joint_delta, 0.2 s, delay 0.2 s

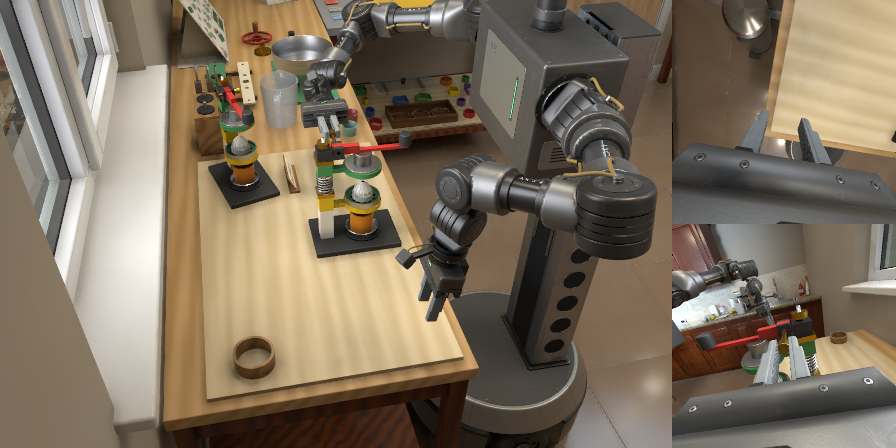R joints 75 47 -98 106 7 33 -107, 506 -59 270, -2 100 2, 100 2 0, 14. L joints 123 68 -128 132 -72 -5 -30, 403 419 165, 17 0 -98, 0 -100 0, 42. Torso joints 720. Base. Camera 701 1213 1046, -12 -76 -63, -99 17 -2

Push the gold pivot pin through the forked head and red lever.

R486496505496516505499494 B500500500
